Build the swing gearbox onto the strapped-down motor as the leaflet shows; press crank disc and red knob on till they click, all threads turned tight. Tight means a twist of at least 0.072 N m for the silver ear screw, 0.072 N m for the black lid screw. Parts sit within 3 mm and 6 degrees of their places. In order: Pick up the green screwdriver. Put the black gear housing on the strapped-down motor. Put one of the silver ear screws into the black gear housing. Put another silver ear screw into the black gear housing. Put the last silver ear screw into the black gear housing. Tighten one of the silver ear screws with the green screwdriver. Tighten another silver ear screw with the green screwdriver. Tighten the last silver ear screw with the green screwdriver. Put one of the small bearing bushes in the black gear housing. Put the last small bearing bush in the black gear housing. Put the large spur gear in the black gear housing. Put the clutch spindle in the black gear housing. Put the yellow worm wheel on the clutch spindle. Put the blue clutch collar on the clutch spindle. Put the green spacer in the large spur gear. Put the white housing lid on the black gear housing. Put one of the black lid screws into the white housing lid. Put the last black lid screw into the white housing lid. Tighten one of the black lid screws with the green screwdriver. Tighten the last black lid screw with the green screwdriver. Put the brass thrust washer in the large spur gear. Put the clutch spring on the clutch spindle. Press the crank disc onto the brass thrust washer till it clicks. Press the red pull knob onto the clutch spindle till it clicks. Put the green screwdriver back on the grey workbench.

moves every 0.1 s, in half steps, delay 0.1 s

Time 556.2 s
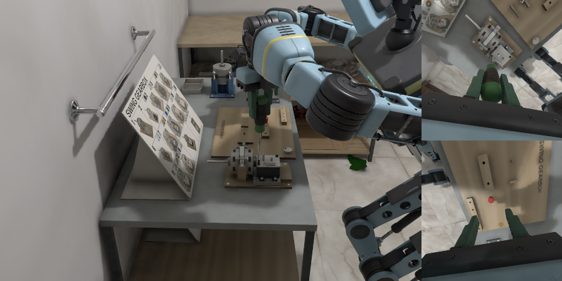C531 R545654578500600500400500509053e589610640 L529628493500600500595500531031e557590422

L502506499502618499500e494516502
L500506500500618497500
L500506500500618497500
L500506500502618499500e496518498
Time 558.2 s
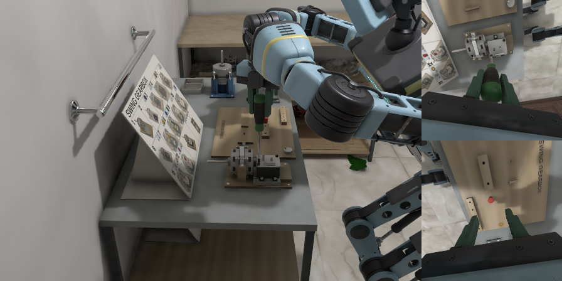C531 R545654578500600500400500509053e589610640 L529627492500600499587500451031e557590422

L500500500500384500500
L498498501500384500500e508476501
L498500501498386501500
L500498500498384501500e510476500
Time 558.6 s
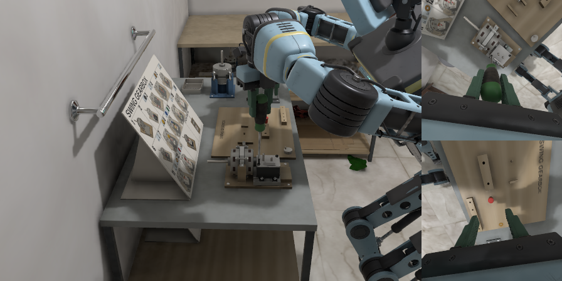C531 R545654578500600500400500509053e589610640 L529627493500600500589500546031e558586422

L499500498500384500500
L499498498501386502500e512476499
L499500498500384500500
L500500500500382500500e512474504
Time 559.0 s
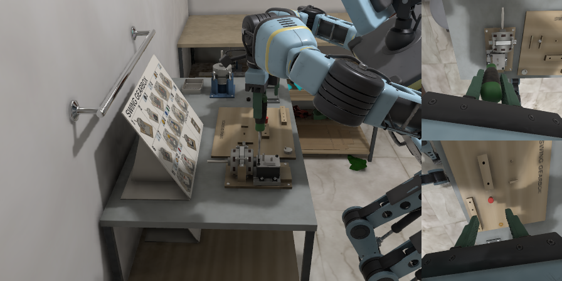C531 R545654578500600500400500509053e589610640 L529627492500600500534500594031e560582422

L500500500498384501500
L500498500500384503500
L500498500501384502500e514474502
L500498497500388500500
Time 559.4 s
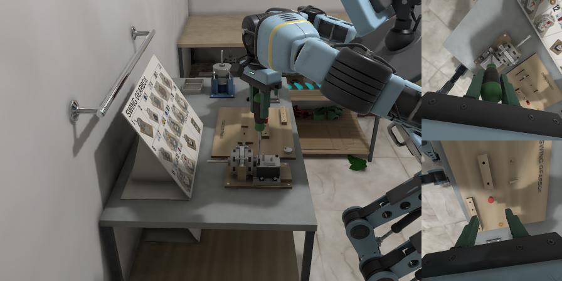C531 R545654578500600500400500509053e589610640 L529627492500600500441500581031e563577423

L500500500500424500500
L500500500
L500500500500494500500
hold
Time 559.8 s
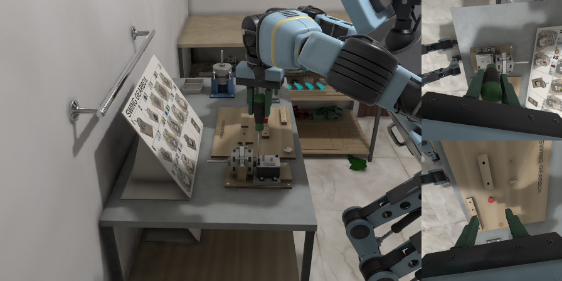C531 R545654578500600500400500509053e589610640 L529627492500600500407500536031e564573423

hold
L500506500
L500510500498510501500e492514499
L500508500500550500500e484530494
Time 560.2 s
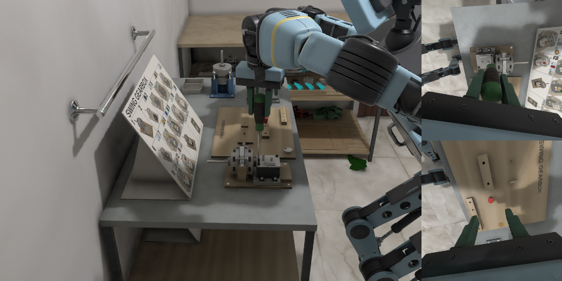C531 R545654578500600500400500509053e589610640 L529627492500600500407500536031e564573423

L500504500500592500500e484532494
L498504501500612497500
L498504501500616497500
L500504500502618499500e489522498
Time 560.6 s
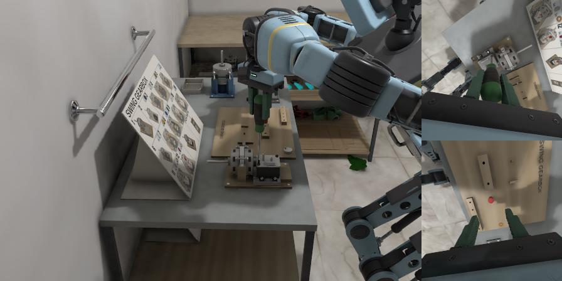C531 R545654578500600500400500509053e589610640 L529628492500600499440500580031e561579422

L500504500502616499500
L501504502502612499500
L501504502502608499500e494514499
L500504500502610499500
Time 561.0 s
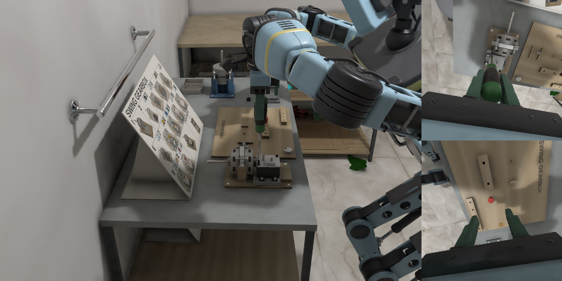C531 R545654578500600500400499509053e589610640 L529628493499600499521501598031e559584422

L500504500502614499500e494514499
L500504500500616497500
L503504500500618497500
L502504499502618499500e493520497
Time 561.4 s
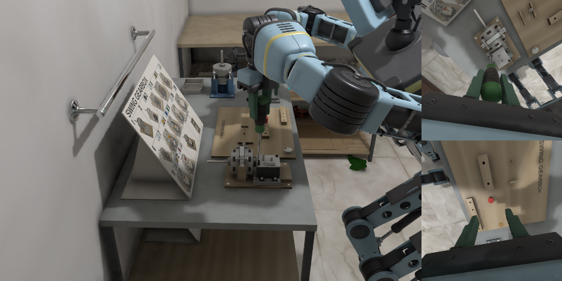C531 R545654578500600500400500509053e589610640 L529628493500600500587500550031e558587422

L502504499502618499500
L502504499500616497500
L500504500499616498500e494518502
L500504500500618497500
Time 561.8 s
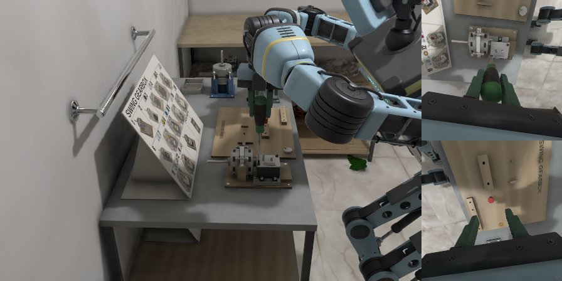C531 R545654578500600500400500509053e589610640 L530628492499600500594501466031e556592422

L500504497500618497500e496516498
L500504497500618497500
L499504498500618497500
L499504498499616498500e495516503
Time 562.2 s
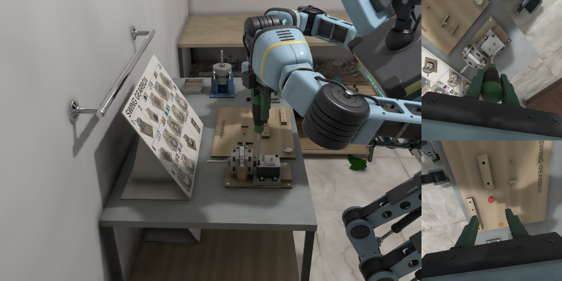C531 R545654578500600500400500509053e589610640 L530628492499600500535500406031e555595422

L499504498499612498500
L499498498500578500500
L499490498
L500488500500468500500
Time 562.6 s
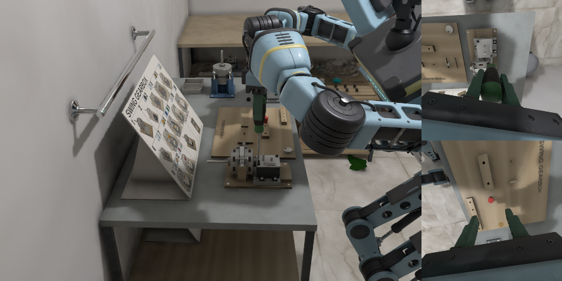C531 R545654578500600500400500509053e589610640 L529628492500600500462500408031e554598423

L501494502500416500500
L501500502498392501500
L501500502498384501500
L501500502500384500500e505484497
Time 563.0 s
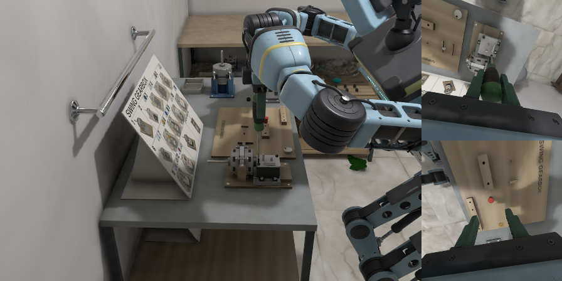C531 R545654578500600500400500509053e589610640 L529627492500600500509500400031e554597423

L500500500501386502500
L500498500500386503500
L500500500498382501500e506482498
L500500500500382500500
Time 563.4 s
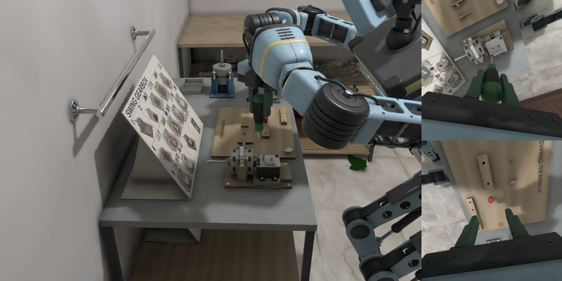C531 R545654578500600500400500509053e590610640 L529626492499600500575501433031e555594422

L498498501500384500500e508480497
L500498500500386500500
L498498501498384501500
L500500500498382501500e509478499
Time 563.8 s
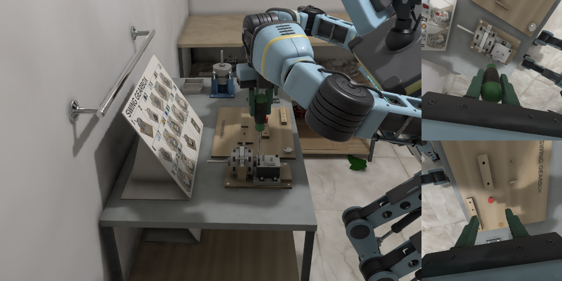C531 R545654578500600500400500509053e589610640 L529626492500600500599500514031e557590422

L500500500500384503500
L499498498501384502500
L499500498500384500500e509480499
L499500498500384500500
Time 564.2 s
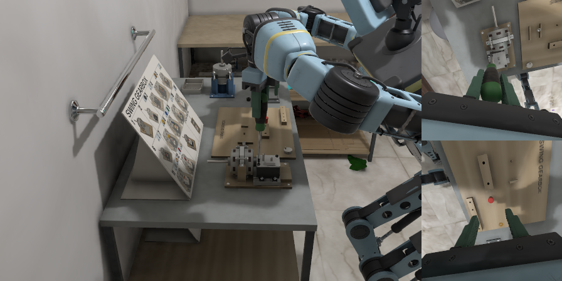C531 R545654578500600500400500509053e589610640 L529626493499600499553501585031e558586422

L500498500498384501500e511474502
L500498500500384503500
L500498500500384503500e513474501
L499500498500384500500
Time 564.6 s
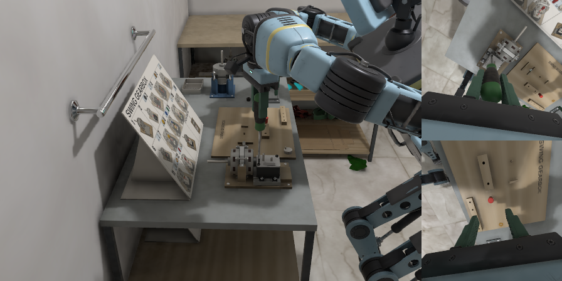C531 R545654578500600500400500509053e589610640 L529626492500600499460500592031e560581422

L500500500500386500500e512476504
L500500500500422500500
L500498500501470502500
hold
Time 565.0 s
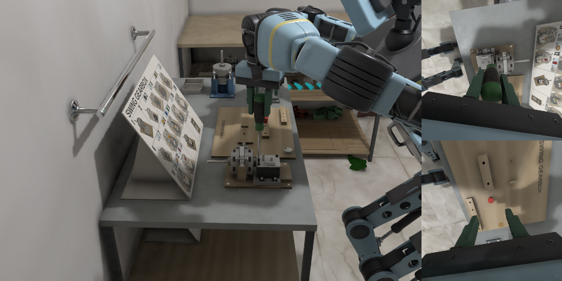C531 R545654578500600500400500509053e589610640 L529626492500600500408500539031e563576423

L500500500500500500500
hold
L500506500
L500512500
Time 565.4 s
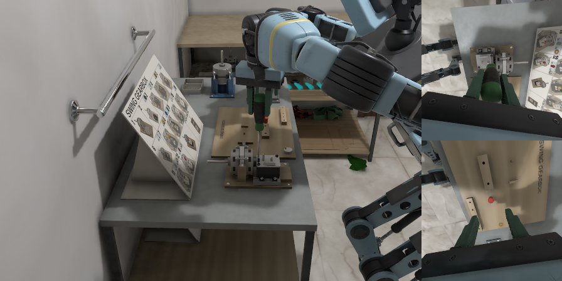C531 R545654578500600500400500509053e589610640 L529626492500600500407500537031e563576423

L500512500
hold
L500504500
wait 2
L500504500499522498500
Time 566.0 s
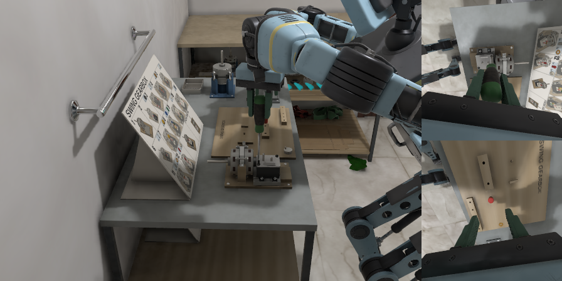C531 R545654578500600500400500509053e589610640 L529628492500600500407500537031e563577422

L500504500499550498500
L500504500499578498500e492516499
L500504500502602499500
L500504500502610499500e489522498
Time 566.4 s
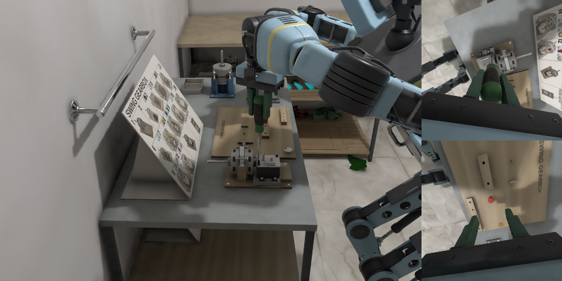C531 R545654578500600500400500509053e589610640 L529628492500600499419500558031e561579422

L500504500500612497500
L501504502500614497500
L501504502500614497500e490524500
L500504500500614497500
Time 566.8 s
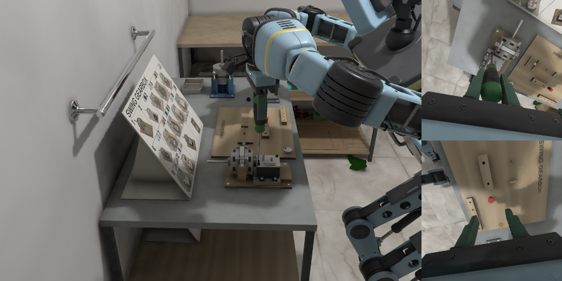C531 R545654578500600500400500509053e589610640 L529628493500600499497501600031e559584422

L502504499502614499500e493518497
L502504499502612499500
L502504499500610497500
L500504500500590497500e494516502
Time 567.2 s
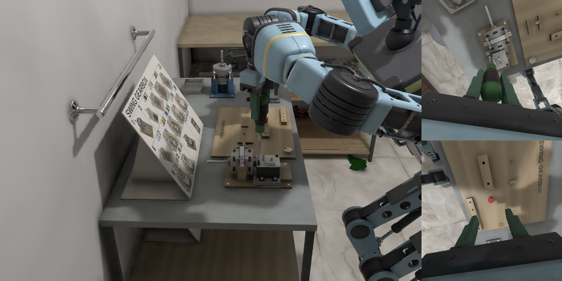C531 R545654578499600500400499509053e589610640 L529628493499600500572501569031e558588422

L500504500500570497500
L503504500499558498500
L503504500500556500500
L502504499500556497500
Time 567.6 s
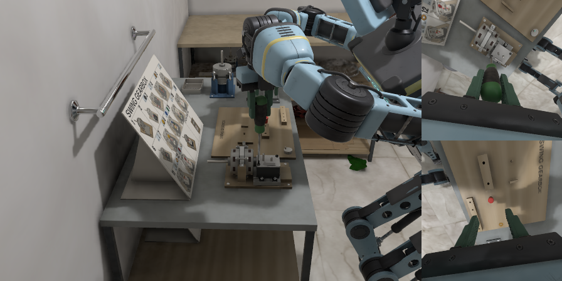C531 R545654578500600500400500509053e589610640 L529628493499600499598501520031e556591422

L499504498500558497500e497508500
L502504499500558497500
L502504499500556497500e502496499
L502504499500556497500e507486495
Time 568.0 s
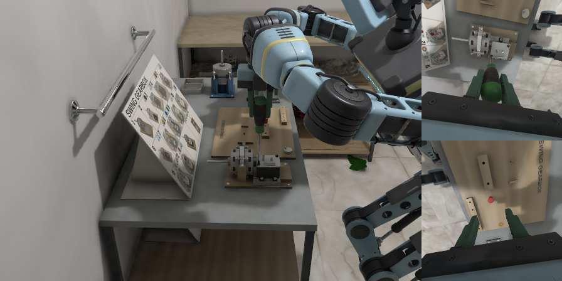C531 R545654578499600500400499509053e590610640 L529628493499600500598500478031e556592422

L502504499500558497500
L502504499499558498500
L502504499500554497500
L502504499500542497500
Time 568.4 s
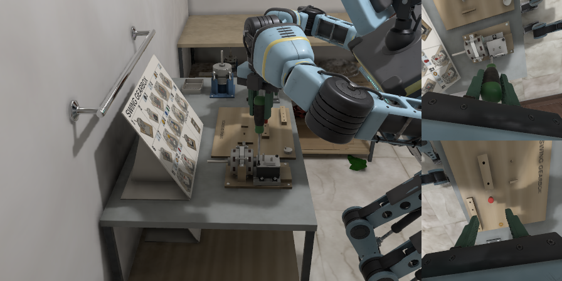C531 R545654578500600500400500509053e589610640 L530628492499600500583500445031e556591422

L500500500500488500500
hold
hold
hold
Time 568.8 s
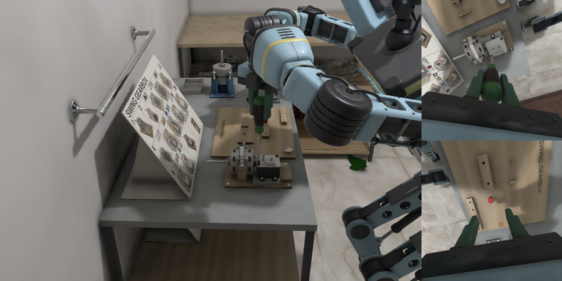C531 R545654578500600500400500509053e589610640 L530628492499600500578500437031e556592422

hold
L500502500500520500500
L499504498500536497500
L499504498500526497500e500502497
hold
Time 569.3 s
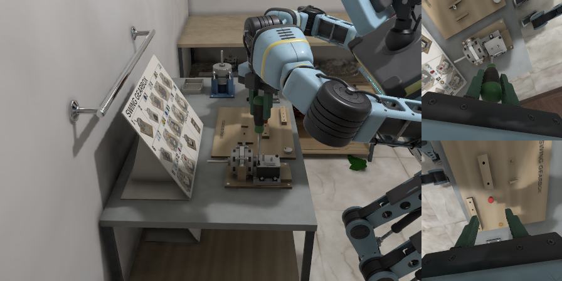C531 R545654578500600500400500509053e589610640 L529628492500600500569500427031e556593422

hold
R499500508500516500471 L500484497e507478500
R498500518500534500500 L501466492500494500500e513462498
R500500527500550500500 L506450474500454500500e522456482
